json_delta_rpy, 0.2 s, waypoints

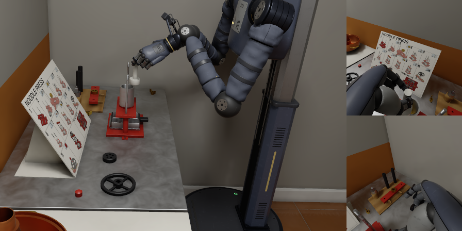R 446 -161 251, 60 30 -75, 45 -89 0, 50, tips 15 2 124, 15 91 126, 6 43 74, -9 40 65, -21 39 59. L 494 11 287, 49 -47 -73, -70 -71 -1, 4, tips 17 -34 124, 17 -61 125, 6 -45 63, -10 -43 56, -22 -42 51. Base. Camera 525 1421 738, -12 -90 -42, -99 9 9

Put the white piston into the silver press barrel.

{"right": {"position": {"x": 0.0, "y": 0.6, "z": 0.5}, "grip": 0.53, "thumb": {"thumb_x": 0.1, "thumb_y": 0.4, "thumb_z": 0.0}, "index": {"index_x": 0.0, "index_y": -0.2, "index_z": 0.0}, "middle": {"middle_x": 0.0, "middle_y": 0.1, "middle_z": -0.2}, "ring": {"ring_x": 0.0, "ring_y": -0.4, "ring_z": -0.6}, "little": {"little_x": 0.1, "little_y": 0.0, "little_z": -0.4}}, "left": {"position": {"x": 24.0, "y": -12.5, "z": -4.1}, "rotation": {"roll": -0.3, "pitch": -0.3, "yaw": 1.0}, "grip": 0.00, "thumb": {"thumb_x": 2.6, "thumb_y": -19.0, "thumb_z": -7.0}, "index": {"index_x": 1.7, "index_y": 18.0, "index_z": -6.8}, "middle": {"middle_x": 0.0, "middle_y": 0.0, "middle_z": 0.6}, "ring": {"ring_x": -0.1, "ring_y": -0.2, "ring_z": -0.4}, "little": {"little_x": 0.7, "little_y": 0.9, "little_z": -0.1}}}
